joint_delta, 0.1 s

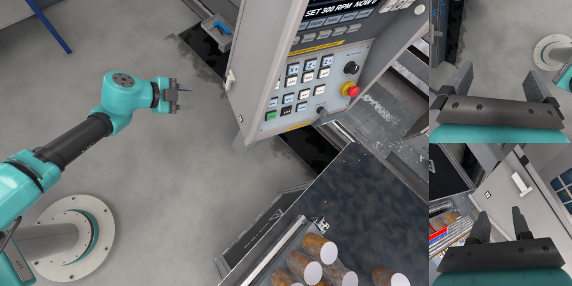R joints -12 51 77 -103 42 136, 898 -157 1089, 80 -35 -49, 58 68 45, 42. L joints -28 -1 117 -16 48 131, 466 169 1227, 37 -28 -89, -93 -19 -32, 94. Camera 706 -424 1640, 28 18 -94, 75 -66 9

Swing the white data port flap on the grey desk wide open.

R514533464405486496500 L500500500501500499500
